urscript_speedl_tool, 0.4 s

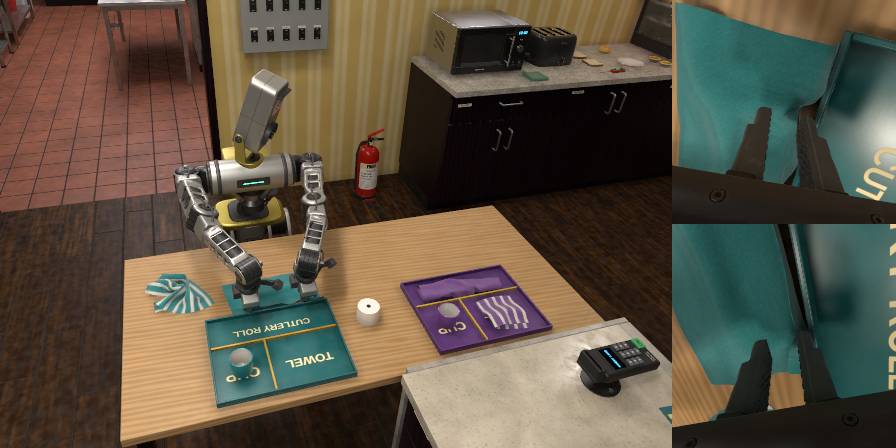R -220 1137 1151, -11 93 35, 27 36 -89, 22. L -58 1137 1203, -10 93 34, 28 36 -89, 22. Base. Camera 1178, 2 58 81, 100 -4 0

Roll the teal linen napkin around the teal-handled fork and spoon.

speedl(in_tool([0.000, -0.002, -0.005, -0.03, 0.00, 0.00]), a=5) # right
rq_move(203) # right
speedl(in_tool([0.002, 0.000, -0.005, -0.03, 0.00, 0.00]), a=5) # left
rq_move(203) # left
set_base([0.000, 0.000, 0.000])
